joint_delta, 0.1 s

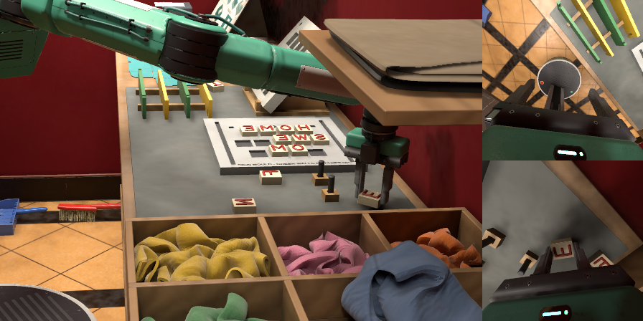R joints 70 76 -84 60 -88 76 -38, 526 -753 34, 0 -1 -100, 37 -93 0, 41. L joints 103 33 -79 132 110 -95 111, 359 82 284, 0 0 -100, 17 -99 0, 110. Torso joints 611. Base. Camera -531 -1686 636, 58 73 -37, 80 -60 4

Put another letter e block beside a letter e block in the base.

R527515513532485538493490 L500501500501500500500500 B500500500
